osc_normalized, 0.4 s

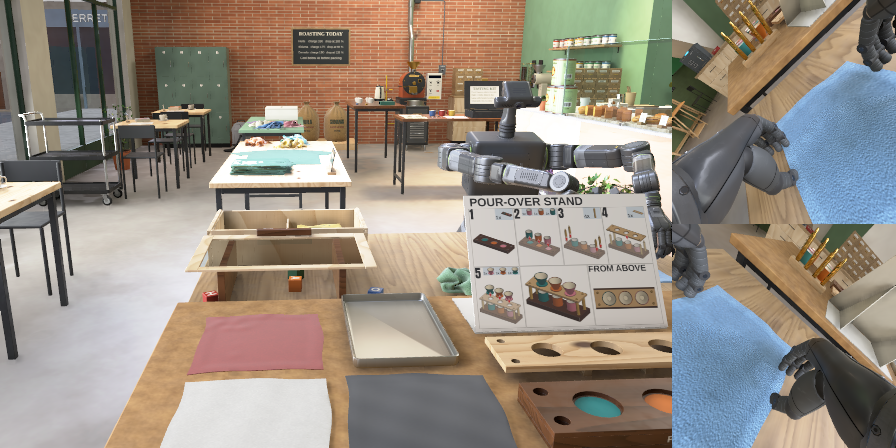R 744 49 853, 3 2 -100, 99 14 4, 36, tips 15 21 124, 21 72 125, 4 72 125, -13 73 121, -28 75 109. L 735 254 852, 3 0 -100, -100 6 -3, 36, tips 15 -21 124, 21 -72 125, 4 -72 126, -13 -72 122, -28 -75 109. Base. Camera 2404 -723 1391, -97 2 -26, 2 100 0

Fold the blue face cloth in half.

[0.009, -0.003, -0.168, 0.000, 0.000, 0.000, 0.25, 0.000, 0.000, 0.000, 0.000, 0.000, 0.000, 0.000, 0.000, 0.000, 0.000, 0.000, 0.000, 0.000, 0.000, 0.000, 0.007, -0.003, -0.167, 0.000, 0.000, 0.000, 0.25, 0.000, 0.000, 0.000, 0.000, 0.000, 0.000, 0.000, 0.000, 0.000, 0.000, 0.000, 0.000, 0.000, 0.000, 0.000, 0.000, 0.000, 0.000]
